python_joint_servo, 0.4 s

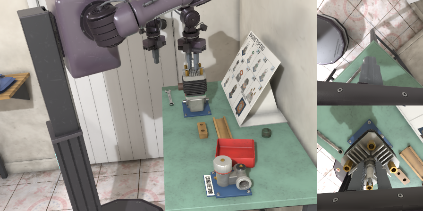R joints 103 8 -110 89 -72 13 142, 470 13 208, 0 0 -100, 47 -88 0, 20. L joints 107 63 -126 109 -68 0 -122, 427 321 151, 0 0 -100, 97 25 0, 0. Torso joints 811. Base. Camera -165 -1191 755, 31 83 -47, 91 -41 -11
right.servo_j([1.798, 0.145, -1.919, 1.553, -1.251, 0.225, 2.484])
right.gripper.move(0.020)
left.servo_j([1.867, 1.105, -2.198, 1.907, -1.187, 0.004, -2.124])
left.gripper.move(0.000)
torso.move(0.811)
base.move(0.000, 0.000, 0.000)

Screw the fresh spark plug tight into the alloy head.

right.servo_j([1.805, 0.146, -1.927, 1.558, -1.249, 0.229, 2.447])
right.gripper.move(0.031)
left.servo_j([1.867, 1.105, -2.198, 1.908, -1.187, 0.004, -2.123])
base.move(0.000, 0.000, 0.001)
